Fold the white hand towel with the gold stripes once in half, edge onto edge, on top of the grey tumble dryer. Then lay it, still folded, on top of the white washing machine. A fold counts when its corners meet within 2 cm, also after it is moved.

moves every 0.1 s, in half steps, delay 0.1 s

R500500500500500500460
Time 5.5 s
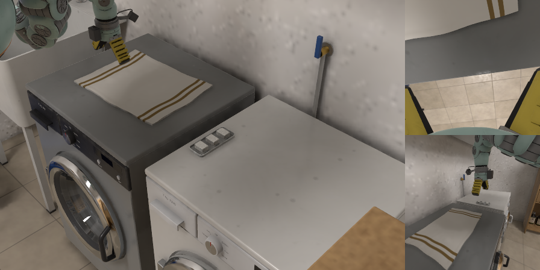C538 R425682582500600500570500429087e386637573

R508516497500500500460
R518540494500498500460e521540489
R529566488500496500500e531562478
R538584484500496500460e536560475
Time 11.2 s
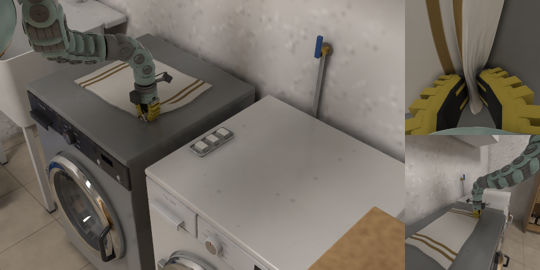C538 R450735580501600500576500435010e414668564

hold
hold
hold
hold
R503496490498500501490
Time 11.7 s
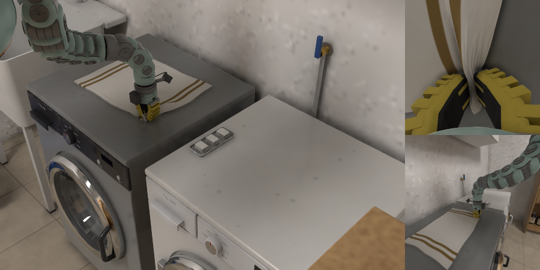C538 R450735580501600501576500435005e414668564

R507490480498498501500
R514488469498496501500
R516492462498496501500
R523494457500496500500
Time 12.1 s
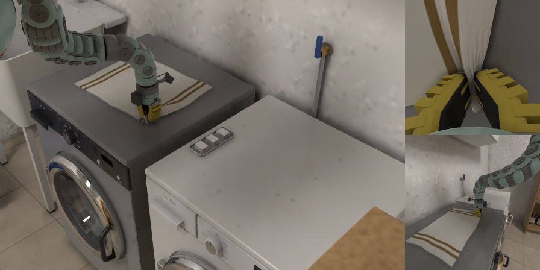C538 R452733575500600500577500437002e414668563

R522498453499496498500
R518500461497496500500
R514500472498496501500
R511498484500498500500
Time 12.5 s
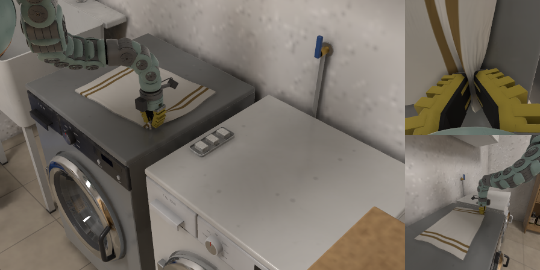C538 R455733567500600499579500439002e416669559

hold
hold
hold
R498486501
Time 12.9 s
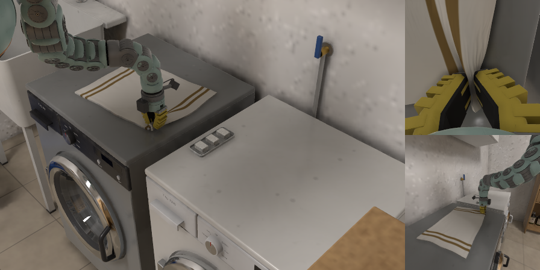C538 R457733565500600499579500439002e417669558

R496470501
R489458506
R483452511
R476444521
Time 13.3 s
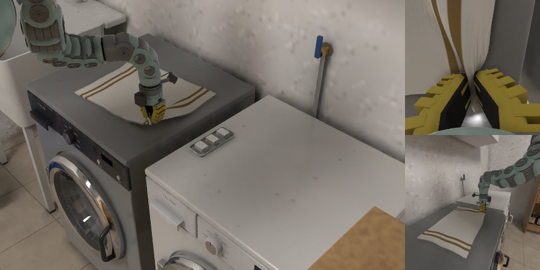C538 R455726566500600500579500439002e415667559

R464440528e462464526
R452446537e453460531
R445454540e448460527
R440464543e446466521
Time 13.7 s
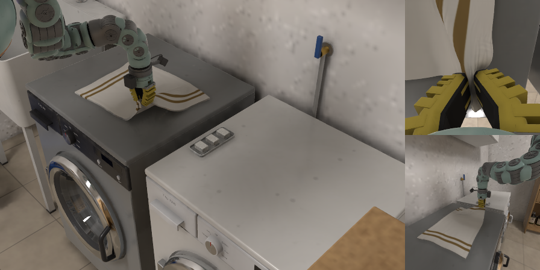C538 R447714573500600500579500439002e407660564

R440472546
R435480550
R435484550e450490501
R434492548e458500497
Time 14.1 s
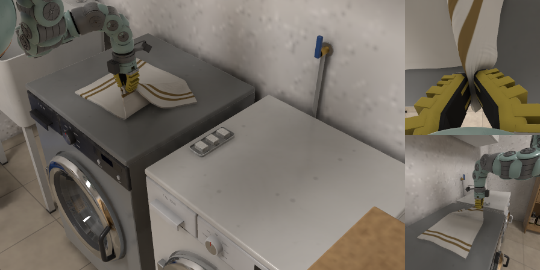C538 R433708583500600500579500439002e396654568

R434498548e460498500
R432504550e466502501
R433510551500498500500e470504503
R435516550e475508504
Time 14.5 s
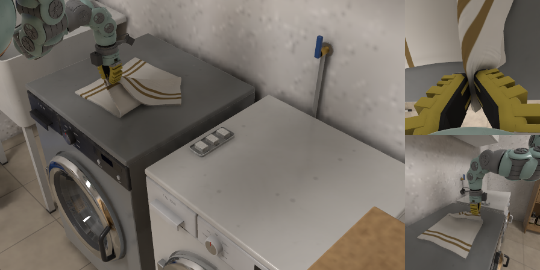C538 R419708593500600500579500439002e388654567

R435522550e480510507
R439530545501500502500e486512508
R442536542
R450540536
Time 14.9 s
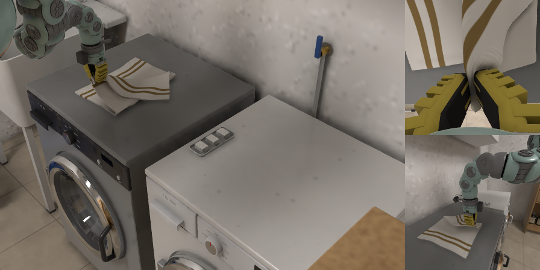C538 R406713603501600499580499440002e383656569

R460540530
R469536522501500502500
R478528517
R487516510
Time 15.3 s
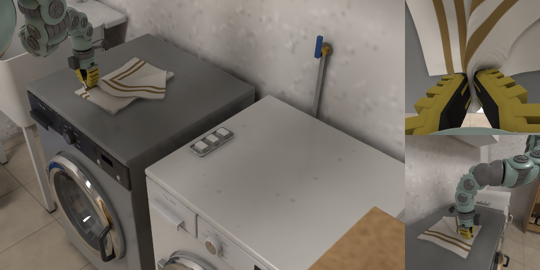C538 R397722609501600499580499440002e383659571

hold
hold
hold
hold
R495510506501500502500
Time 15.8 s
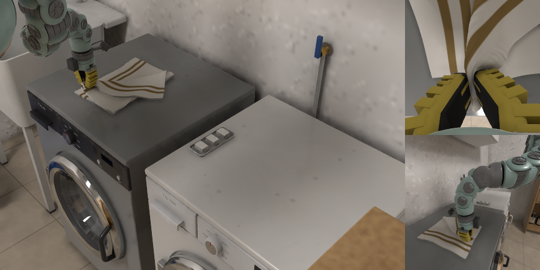C538 R397723610500600500580499440002e384659572

R491522512
R489528516503500500500
R489530516503500500500
R487526513
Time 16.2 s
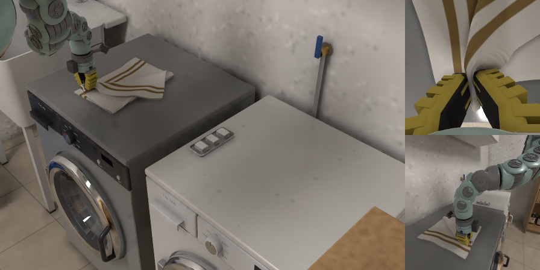C538 R395727612500600501580500439002e386661573

R492518509501500502540
R496508505501500502540
R498504501501500502540
R500500500500500500540
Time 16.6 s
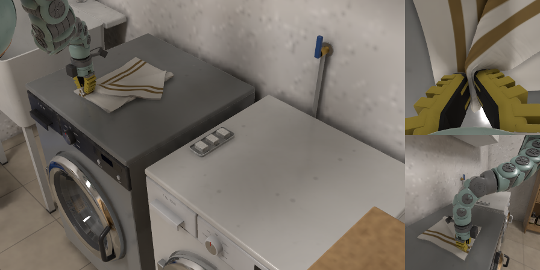C538 R394731614500600501580501439007e389662575

R500500500500500500536
R500500500
hold
hold
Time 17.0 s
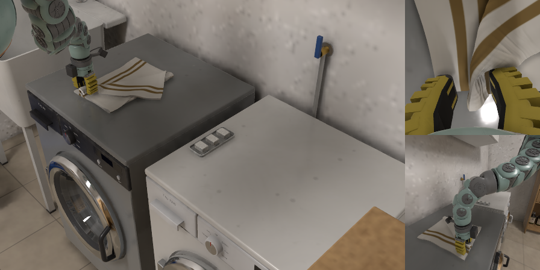C538 R394731614499600502580501439040e389663575

hold
hold
R500496500
R501482502
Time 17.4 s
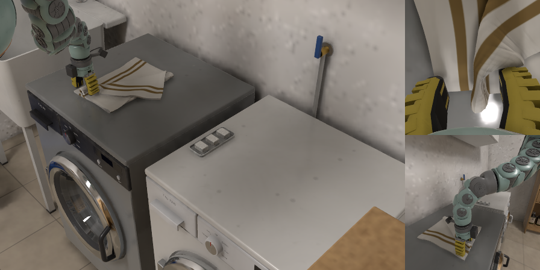C538 R394731614499600502580501439051e389663575

R503464500
R516448498497500500500
R535440496497502500479
R564440491499504498500
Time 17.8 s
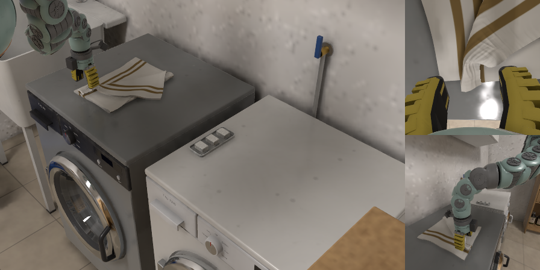C538 R396723614499600501579501439051e386660574

R583446487499506498500
R596448484499506498500
R597448486499506498500
R597448486499506498500
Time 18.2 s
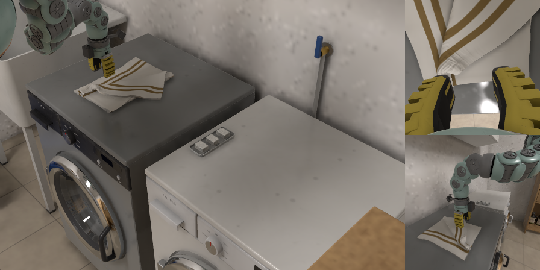C538 R413710611499600502577501436037e390655575

R599446487500506497500e554470521
R600446486502506496500e559468521
R599448484503506498500e558468513
R596450484505506496500e563470512
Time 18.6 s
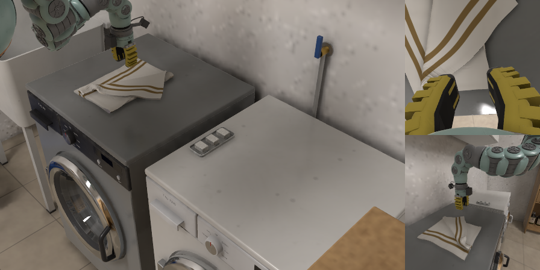C538 R433699608501600503574501432032e401650579

R590452486505506496500
R577458489503506498500
R561468491503506498500
R536482495
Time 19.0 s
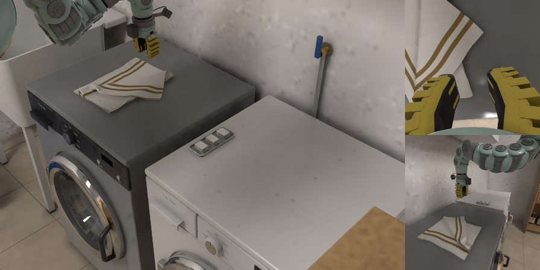C538 R451689605503600506570502429032e414645581

hold
hold
hold
hold
R500506500
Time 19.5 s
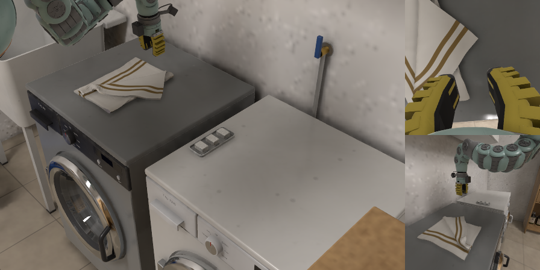C538 R454688604503600507570502428032e418644581

R500518500e498518501
R500534500e498534501
R499546498e498544501
R500552500e499550498
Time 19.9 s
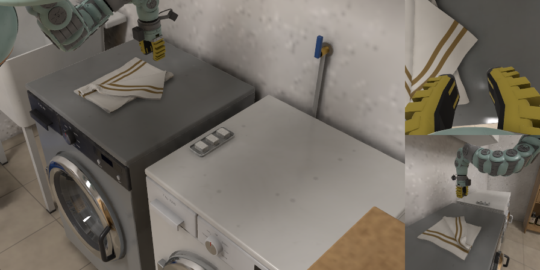C538 R454693604503600506570502428032e418648581

R501556502e500554497
R501554502e499550498
R500546500e500544500
R500544500e498544501
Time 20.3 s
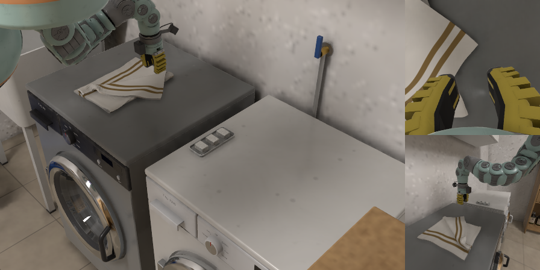C538 R454705604503600506570502428032e418659580

R500544500e500546500
R500544500e500546500
R500542500e500542500
R501540502e500540500
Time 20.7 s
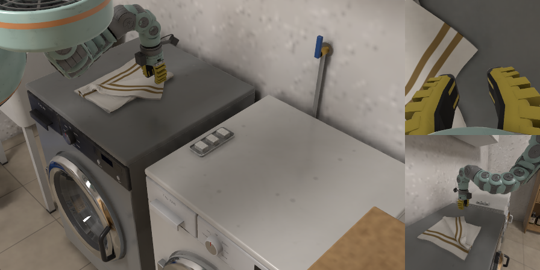C538 R454715604503600506570502428032e418668580

R500538500e500540500
R500534500e498536501
R500526500e498530504
Re500516503
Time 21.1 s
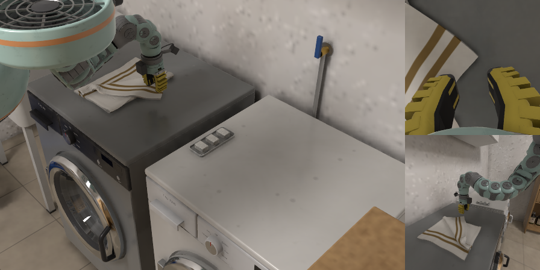C538 R454722604503600507570502428032e418677580

hold
hold
hold
hold
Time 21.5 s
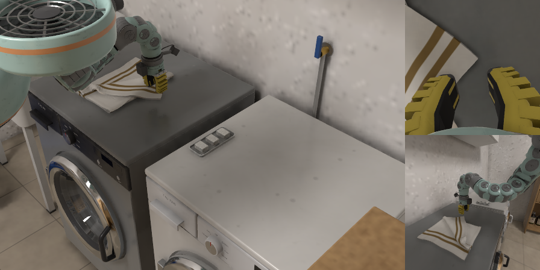C538 R454723604504600507570502428032e418679581

R500502500
hold
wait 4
R497520520494504502500
R495540536491510505500
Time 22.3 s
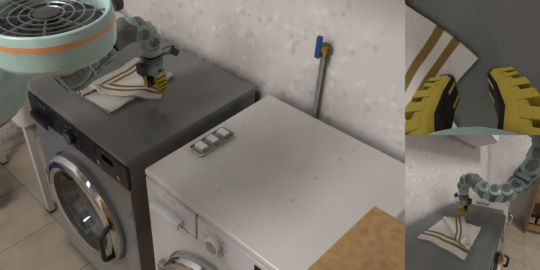C538 R454724605503600506570502428032e418679581

R494546535492510506500
R494542522495508504500
R497532512498506501500
R499524506
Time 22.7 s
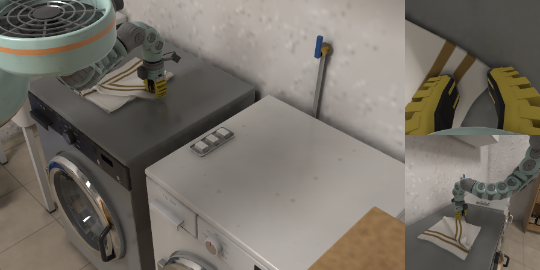C538 R453733611501600499565499424032e424681582

R500512500501500502497
R499506498
hold
hold
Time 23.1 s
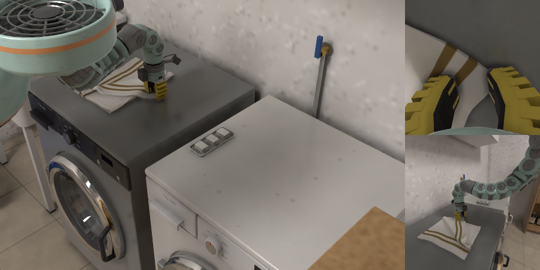C538 R453735611500600500564500423031e425682581

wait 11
R497506500499500498490
R496506501
R494506502500500500490
R492506503
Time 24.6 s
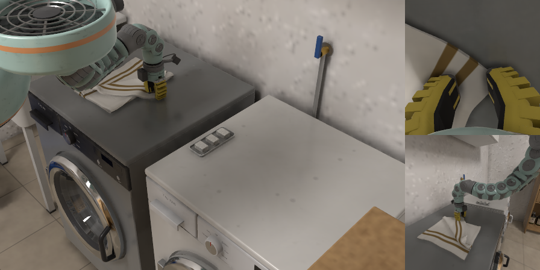C538 R453735612501600500564500423030e424682581

R492506506498500501490
R494506505498500501490
R492506503500500500490
R492506503500500500492
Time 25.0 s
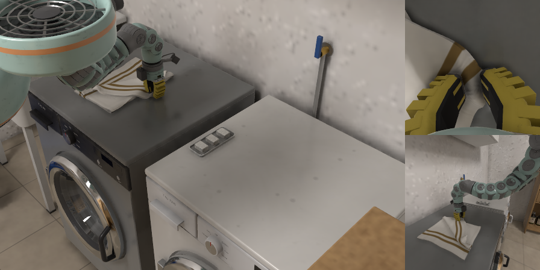C538 R452735613500600500564500423016e425682582

R494506502497500500494
R497508500
hold
R499506496500500500500
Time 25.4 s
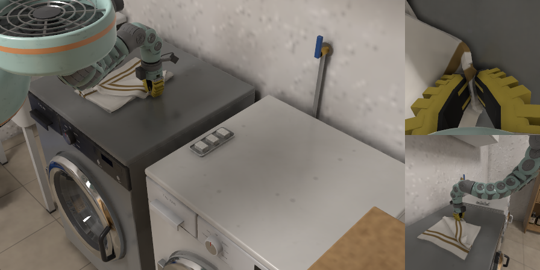C538 R451735614500600500564500423005e425682582

hold
hold
hold
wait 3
R499490498502500496500
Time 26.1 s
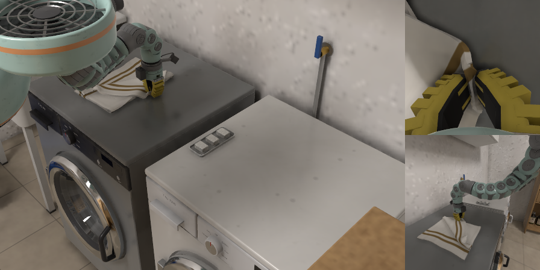C538 R451735614500600501564501423006e424682582

R497476500508502494500
R495460504511504491500
R495446506513506490500
R493436513515508491490
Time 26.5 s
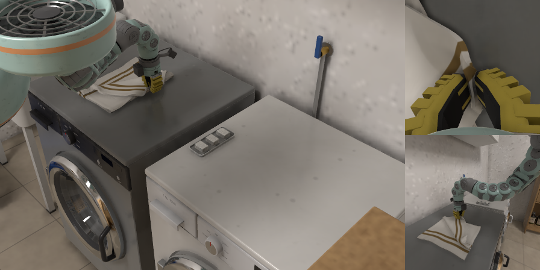C538 R450728614505600507563503422005e419680582

R488434524515512493500
R482438539518516497500
R478442550516520498500
R473452556510522503500
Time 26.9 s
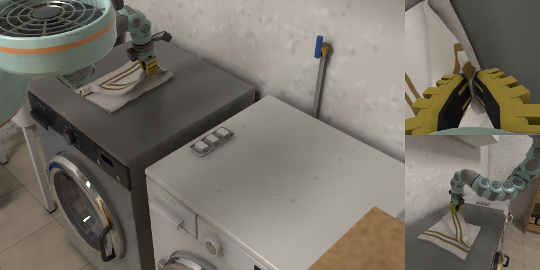C538 R447715621510598519555511417004e412674584

R469460564506522508500e512480526
R468472570503524510500
R465482570501524512500
R466496567507524510500
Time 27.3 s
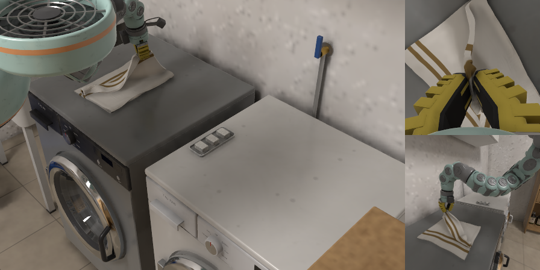C538 R440707634509597521539516409002e414669589

R464510568515524506500
R464524568519522505500
R468530563520520507500
R471538555518514507500
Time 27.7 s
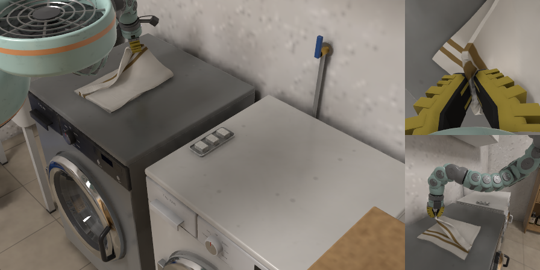C538 R433710649509595528523526406002e418667594

R474542545516510505500
R481538535514508502500
R485532524511506501500
R494518515
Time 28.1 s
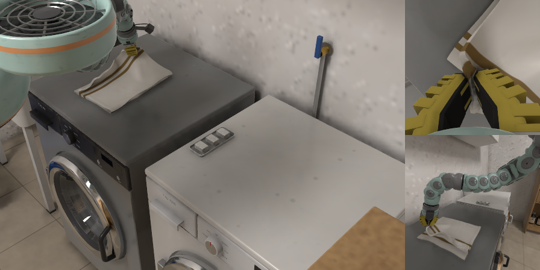C538 R428718658508592537515536408002e418670597

hold
R498502501503500500500
hold
hold
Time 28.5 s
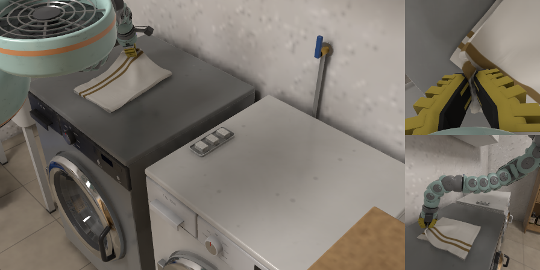C538 R428720659508592539514538409002e418671597

hold
R501498502
hold
R500500500
R500508500e500508500
R500518500e500516500
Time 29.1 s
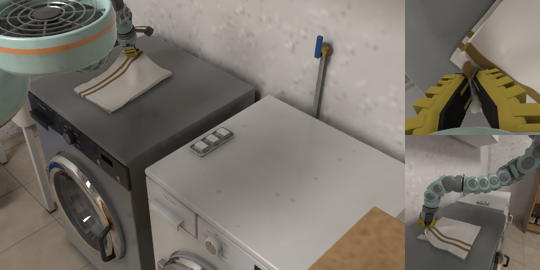C538 R428720659508591540514538409002e418672597

R500522500e500522500
R500516500
hold
R500498500
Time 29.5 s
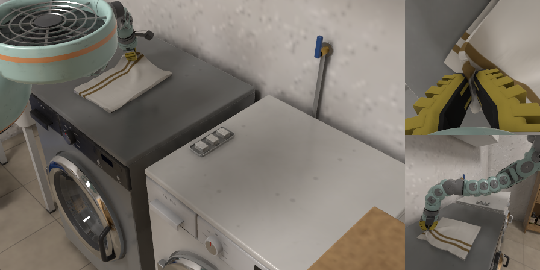C538 R428723659508591540514538409002e418675597

hold
hold
hold
R499510508503500500500
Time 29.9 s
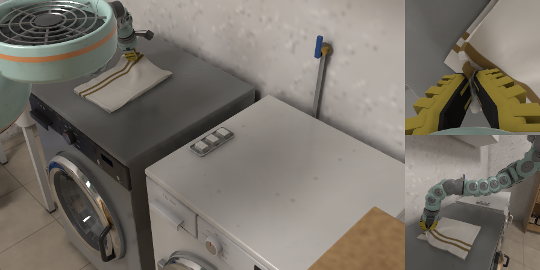C538 R428723659508591540514538409002e418675597

R497520515507500500500
R496526518509500498500
R495526519509500498500
R495522516507500500500
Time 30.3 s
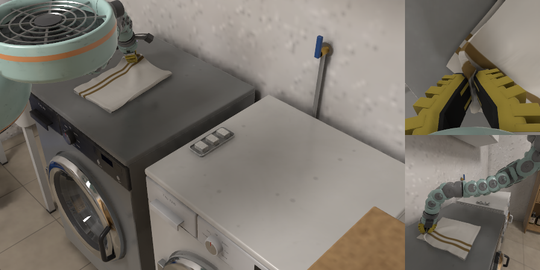C538 R427727662509589544515542411002e418676598

R497516512506500501540
R500508507503500500540
R500502503502500499540
R500500500500502500540
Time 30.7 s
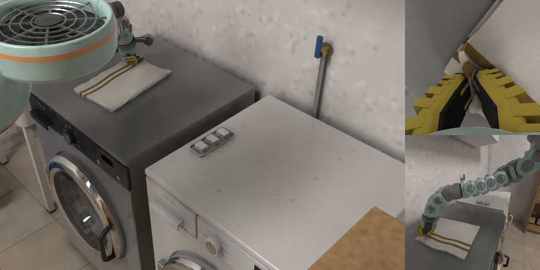C538 R427730664509588547515545412002e419676599

R499502498500502500540
R500500500500500500540
R502500499500500500534
hold
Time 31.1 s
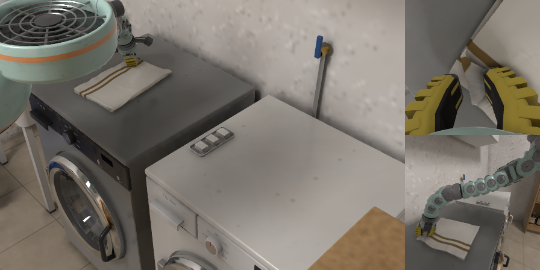C538 R427730664509588547515545412029e419676599

hold
R499504498
R498504497500498500462
R499492498506498498500
